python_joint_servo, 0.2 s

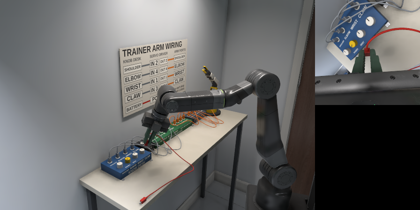R joints -28 25 67 -6 67 92, 611 191 954, 37 8 -92, -82 -44 -37, 11. Torso joints 220. Base. Camera 247 1079 1463, 32 -89 -34, -94 -33 -1
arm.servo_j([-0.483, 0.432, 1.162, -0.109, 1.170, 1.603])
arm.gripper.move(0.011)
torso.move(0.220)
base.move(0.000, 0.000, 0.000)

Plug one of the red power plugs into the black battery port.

arm.servo_j([-0.471, 0.403, 1.211, -0.203, 1.144, 1.491])
arm.gripper.move(0.000)
